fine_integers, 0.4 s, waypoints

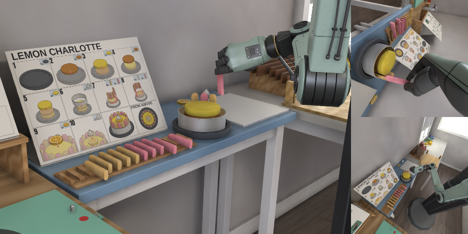R 89 -512 183, 22 -87 -43, 97 25 -2, 0, tips 19 44 148, 22 69 150, 8 54 76, -14 51 68. Base. Camera 590 749 486, -26 -91 -32, -96 27 2
8923,-51175,18295,12888,16915,-8379,0,1941,4354,14830,2155,6911,14975,836,5365,7613,-1362,5071,6781,0,0,0

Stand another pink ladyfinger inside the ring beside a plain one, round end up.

9051,-51027,14434,13060,16907,-8104,12,2036,5278,14551,2236,5999,14682,831,5312,7630,-1360,5037,6822,18,1,-1
